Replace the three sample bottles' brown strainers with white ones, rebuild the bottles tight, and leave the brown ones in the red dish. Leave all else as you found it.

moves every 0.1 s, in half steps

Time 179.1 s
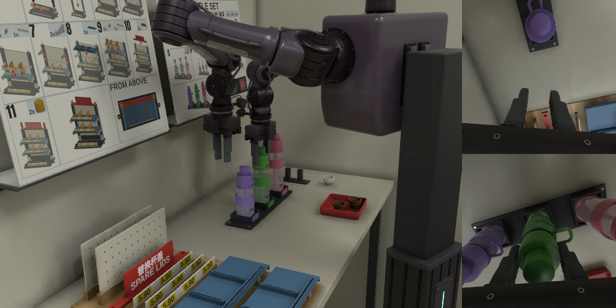C517 R521620627500600500564500577050e586527651 L491604584500600499569500428028e471505519

R500502500500500500511
hold
hold
R503502500500498503500
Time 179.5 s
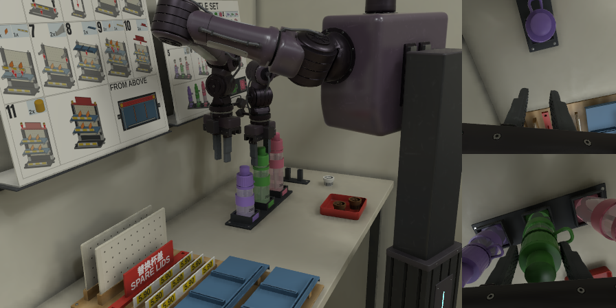C517 R521621627500600500564500577061e586527650 L491604584500600499569500428028e471505519

R503498500500490503500e500492503
R504496498501454501500
R504496498501412501500
R504498498500394500500e490470490
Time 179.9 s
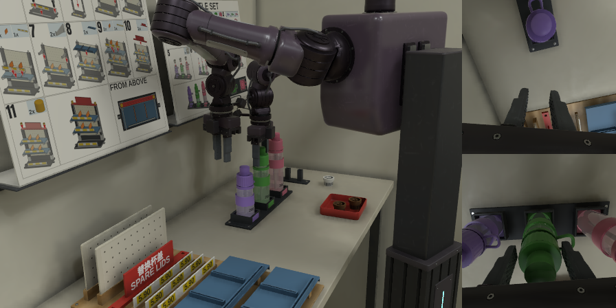C517 R521621627499600500543500590061e586524650 L491604584500600499569500428028e471505520

R503498500500390500500
R503498500500390500500
R503498500501392501500e488470486
R503500500501390501500
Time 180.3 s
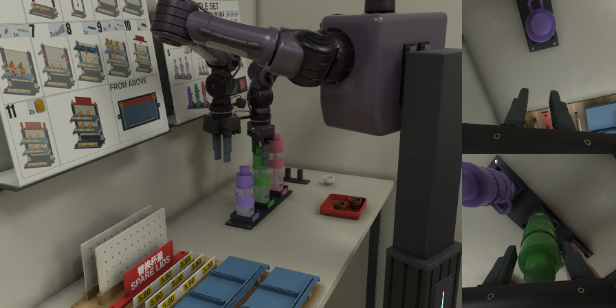C517 R520621627499600500453500588061e584517648 L491604584500600499569500428028e471505519

R504498498503390500500
R504498498501390499500e485468481
R503498500500390500500
R503498500500392500500e488466478
